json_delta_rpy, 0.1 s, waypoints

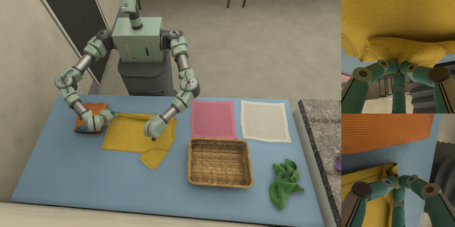R 425 -172 841, -66 0 -75, -65 50 57, 1, tips 0 -8 147, 7 5 148, -8 5 147. L 465 148 863, -63 0 -78, 23 -96 -18, 3, tips 0 12 146, 9 -3 146, -7 -2 146. Base. Camera 968 315 1835, -49 -10 -87, -8 99 -7

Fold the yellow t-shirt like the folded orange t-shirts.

{"right": {"position": {"x": 7.3, "y": -0.5, "z": -7.5}, "rotation": {"roll": 0.1, "pitch": 3.9, "yaw": -0.1}, "grip": 0.34, "thumb": {"thumb_x": 0.0, "thumb_y": 32.1, "thumb_z": -24.1}, "index": {"index_x": -39.3, "index_y": -23.6, "index_z": -41.2}, "middle": {"middle_x": 37.8, "middle_y": -22.4, "middle_z": -37.6}}, "left": {"position": {"x": 11.3, "y": -1.1, "z": -20.4}, "rotation": {"roll": -0.1, "pitch": 2.5, "yaw": 0.0}, "grip": 0.29, "thumb": {"thumb_x": 0.0, "thumb_y": -30.5, "thumb_z": -22.0}, "index": {"index_x": -36.5, "index_y": 18.9, "index_z": -35.9}, "middle": {"middle_x": 38.1, "middle_y": 20.2, "middle_z": -38.1}}, "base": {"forward": 0.1, "left": -0.1, "turn_left": 0.0}}
